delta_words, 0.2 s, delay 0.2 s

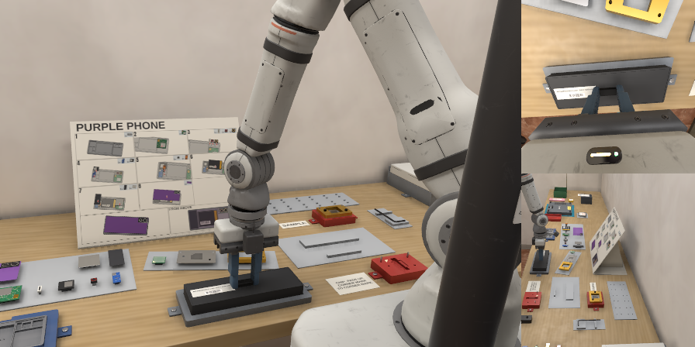R -10 455 722, 0 100 0, 93 1 37, 31. Camera 1299, 1 32 95, 100 -5 0

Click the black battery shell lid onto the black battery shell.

R down 2 tipaway 0 close 10
